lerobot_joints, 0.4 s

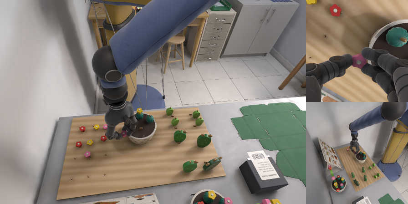R joints 95 38 124 110 54 -9 65, 213 -797 120, 1 0 -100, 50 87 1, 12, tips 0 -18 176, 15 17 178, -15 18 178. Torso joints 896. Base. Camera 411 -1126 740, -15 65 -75, 96 28 4
{"j1.pos": 94.7, "j2.pos": 38.0, "j3.pos": 123.9, "j4.pos": 110.5, "j5.pos": 54.4, "j6.pos": -9.1, "j7.pos": 65.4, "grip.pos": 8, "thumb_x.pos": 0.0, "thumb_y.pos": -17.6, "thumb_z.pos": 175.9, "index_x.pos": 15.2, "index_y.pos": 16.6, "index_z.pos": 177.6, "middle_x.pos": -15.2, "middle_y.pos": 17.8, "middle_z.pos": 177.9, "t1.pos": 896.1, "forward.pos": 0.0, "left.pos": 0.0, "turn_left.pos": 0.0}

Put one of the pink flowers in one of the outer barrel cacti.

{"j1.pos": 98.6, "j2.pos": 28.7, "j3.pos": 121.0, "j4.pos": 119.7, "j5.pos": 56.6, "j6.pos": -9.5, "j7.pos": 55.5, "grip.pos": 0, "thumb_x.pos": 0.0, "thumb_y.pos": 1.8, "thumb_z.pos": 167.8, "index_x.pos": 15.2, "index_y.pos": 0.5, "index_z.pos": 171.6, "middle_x.pos": -15.2, "middle_y.pos": 1.8, "middle_z.pos": 171.7, "t1.pos": 896.1, "forward.pos": 0.0, "left.pos": 0.0, "turn_left.pos": 0.0}
